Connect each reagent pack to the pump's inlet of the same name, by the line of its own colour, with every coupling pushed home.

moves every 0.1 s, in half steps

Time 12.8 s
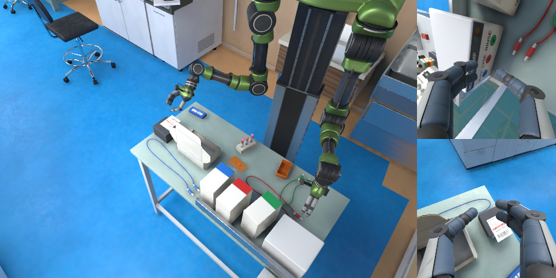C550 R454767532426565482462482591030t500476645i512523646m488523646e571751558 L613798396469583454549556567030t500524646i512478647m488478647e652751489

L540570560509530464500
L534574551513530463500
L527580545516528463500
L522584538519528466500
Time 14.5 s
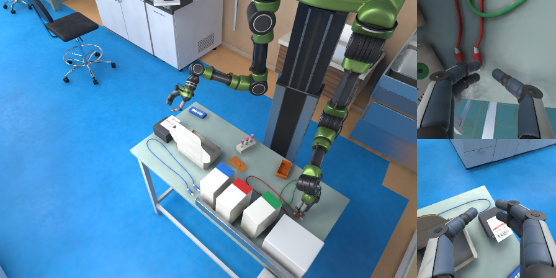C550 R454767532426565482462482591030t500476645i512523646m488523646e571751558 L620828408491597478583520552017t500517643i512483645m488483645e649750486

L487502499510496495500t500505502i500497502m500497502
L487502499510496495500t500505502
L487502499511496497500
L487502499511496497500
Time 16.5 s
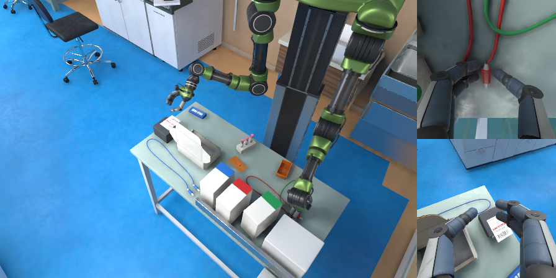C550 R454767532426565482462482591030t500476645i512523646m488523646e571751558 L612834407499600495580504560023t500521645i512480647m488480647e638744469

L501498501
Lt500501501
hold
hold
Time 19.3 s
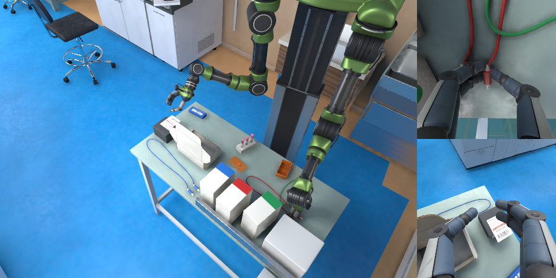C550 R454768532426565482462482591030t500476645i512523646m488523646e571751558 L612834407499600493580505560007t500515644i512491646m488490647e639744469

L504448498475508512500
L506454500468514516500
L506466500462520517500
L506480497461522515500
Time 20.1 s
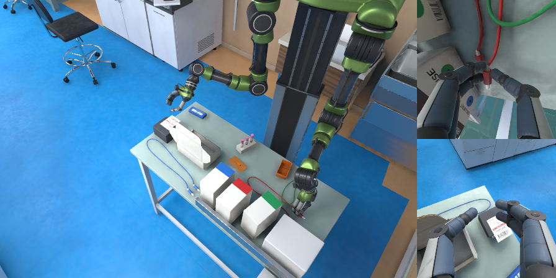C550 R454767532426565482462482591030t500476645i512523646m488523646e571751558 L613825405479588459585538536007t500514644i512491646m488490647e653751494

L506506497455520513500
L506508497456518511500
L507508496455518510500
L507508496458522507500
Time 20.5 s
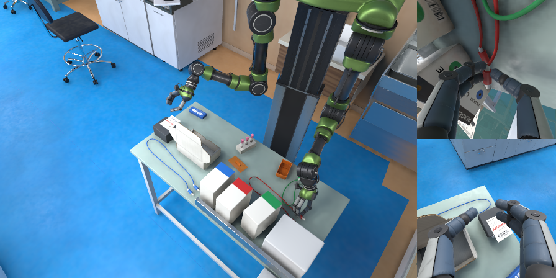C550 R454767532426565482462482591030t500476645i512523646m488523646e571751558 L613826403468574441585550516007t500514644i512491646m488490647e659752504

L510506498459526503500
L511496503469530495500
L511482505483532486500
L513468504498534482500
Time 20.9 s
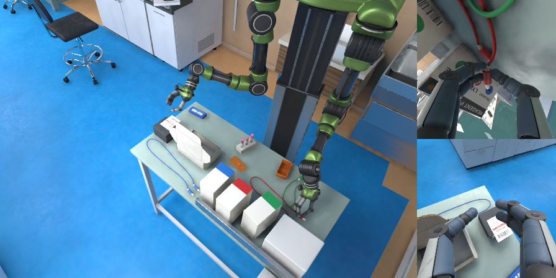C550 R454767532426565482462482591030t500476645i512523646m488523646e571751558 L614826403458563435587549492007t500514644i512491646m488490647e662751511

L514464505512534476500
L513464504521532475500
L511464503525530474500
L511466503529528475500
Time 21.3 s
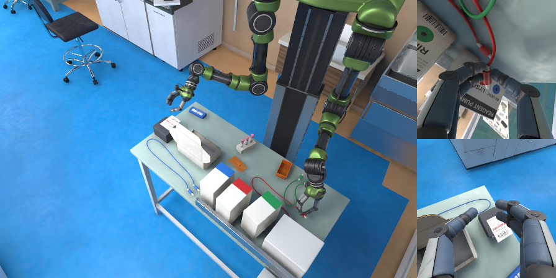C550 R454767532426565482462482591030t500476645i512523646m488523646e571751558 L616820404457574449590538479007t500514644i512491646m488490647e662751511

L513468501530528477500
L511472500530530477500
L513476498532530478500
L513478495531532479500
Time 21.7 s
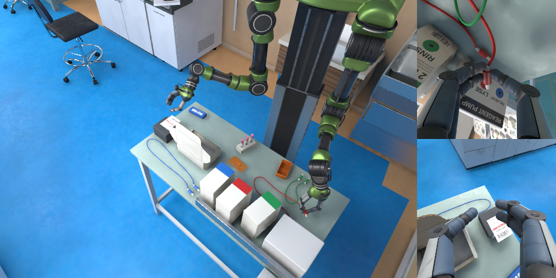C550 R454767532426565482462482591030t500476645i512523646m488523646e571751558 L618816404461587470591530470007t500514644i512491646m488490647e658752505

L514484491531532479500
L515490487528534479500
L515498481525536482500
L515508476524538484500
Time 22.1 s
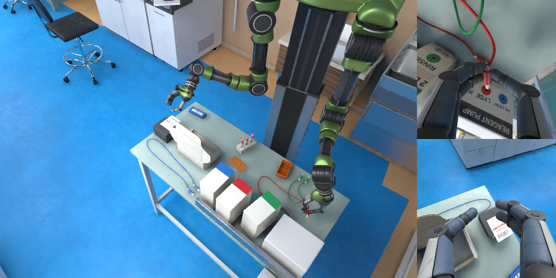C550 R454767532426565482462482591030t500476645i512523646m488523646e571751558 L620814403468594492587526458007t500514644i512491646m488490647e654751495

L513518469519542485500
L510526460514544488500
L503534453510546493500
L494536451507544496500
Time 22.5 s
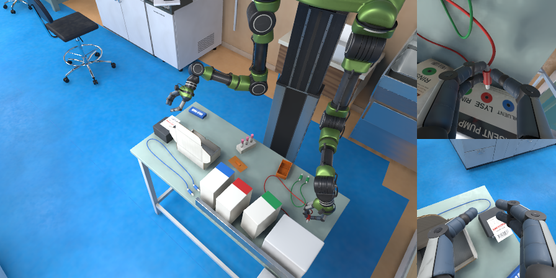C550 R454767532426565482462482591030t500476645i512523646m488523646e571751558 L622819397475596508576525440007t500514644i512491646m488490647e651750484

L487534452501538499500
L483528459499530501500
L482522469497522503500
L485514481497514503500
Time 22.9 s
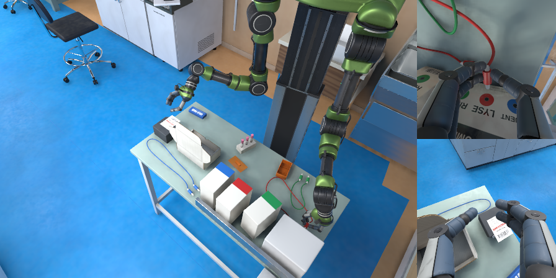C550 R454767532426565482462482591030t500476645i512523646m488523646e571751558 L619824389477596514563526427007t500514644i512491646m488490647e648747475

L490506490
hold
hold
hold
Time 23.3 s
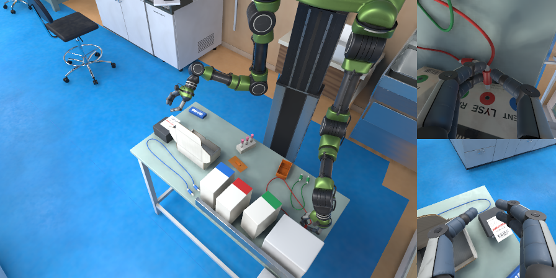C550 R454767532426565482462482591030t500476645i512523646m488523646e571751558 L618825388477596514560526424007t500514644i512491646m488490647e647747473

hold
L497496497
L491494492
L487492488
L487492488501498499500
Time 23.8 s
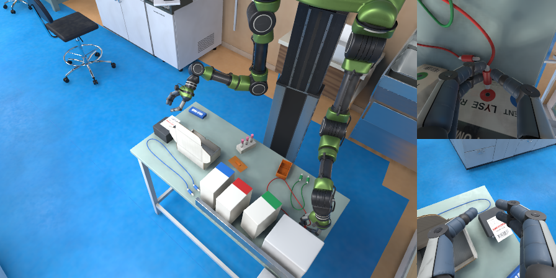C550 R454767532426565482462482591030t500476645i512523646m488523646e571751558 L616824387477596514560526425007t500514644i512491646m488490647e647746472

L488494486
L488496486
L488498486500500500500
L487498488
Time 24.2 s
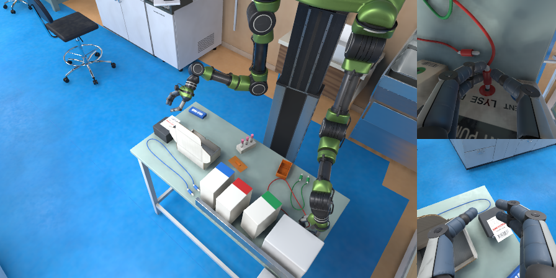C550 R454767532426565482462482591030t500476645i512523646m488523646e571751558 L614824384477596515561526425007t500514644i512491646m488490647e645745469

L487498488
L488498489
L490498488
L488496486
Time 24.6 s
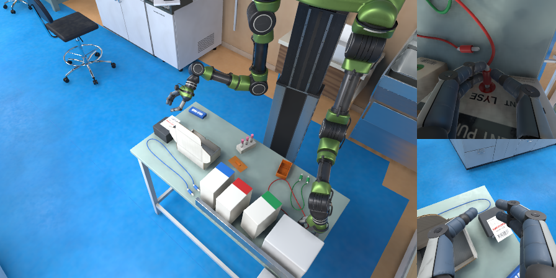C550 R454767532426565482462482591030t500476645i512523646m488523646e571751558 L613824383477596515561526425007t500514644i512491646m488489647e644744466

L487496485
L488496486
L487494485
L485494483
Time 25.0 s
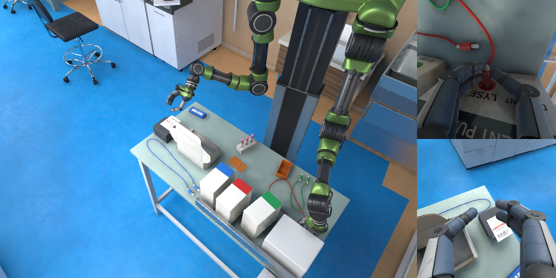C550 R454767532426565482462482591030t500476645i512523646m488523646e571751558 L612824382478596516561526425007t500514644i512491646m488489647e643743464

hold
hold
hold
hold
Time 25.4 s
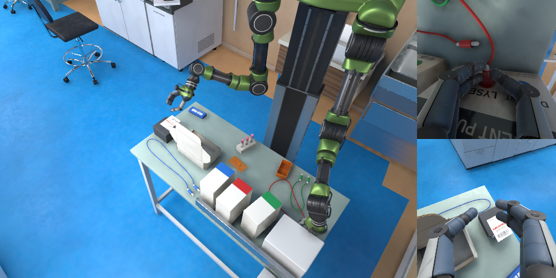C550 R454767532426565482462482591030t500476645i512523646m488523646e571751558 L611824381478596516561526425007t500514644i512491646m488489647e642742463

hold
hold
L496496493
L498496496t500476488
L500496497t500483493i500513494m500515493
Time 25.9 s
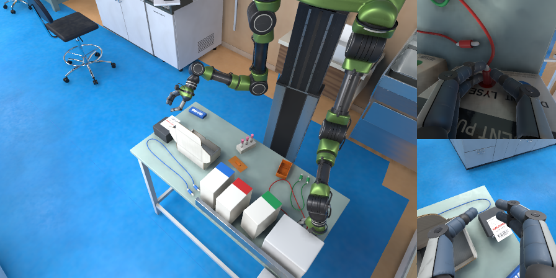C550 R454767532426565482462482591030t500476645i512523646m488523646e571751558 L611824381478596515561526425007t500514644i512491646m488489647e642742463

Lt500498499i500498499m500500498
L499496499t500509501i500488500m500489499
L499496499t500511502i500486500m500488499
L501494501t500512502i500487500m500488500
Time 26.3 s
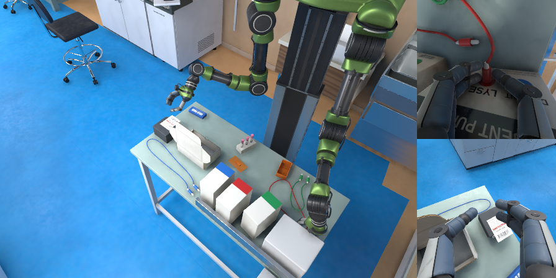C550 R454767532426565482462482591030t500476645i512523646m488523646e571751558 L611823380477596515561526425021t500520645i512482646m488482646e642743463

L507490504t500505501i500494500m500494500
L514474505t500501500m500499500
L520460508
L530444512t500499500
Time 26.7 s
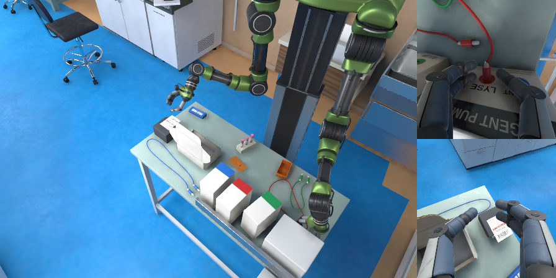C550 R454767532426565482462482591030t500476645i512523646m488523646e571751558 L612820381477596514561526425032t500525645i512476646m488477646e644744465

L539436517i500501500
L543434521
L542442523
L527460518
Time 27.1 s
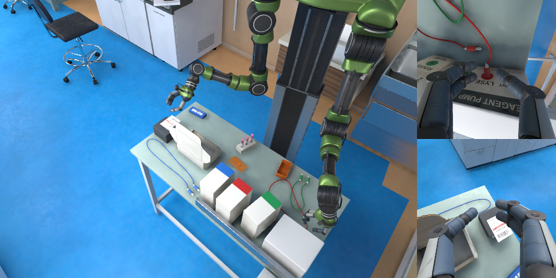C550 R454767532426565482462482591030t500476645i512523646m488523646e571751558 L619810384477596514561526425030t500524646i512477646m488477646e647746471

hold
hold
hold
hold
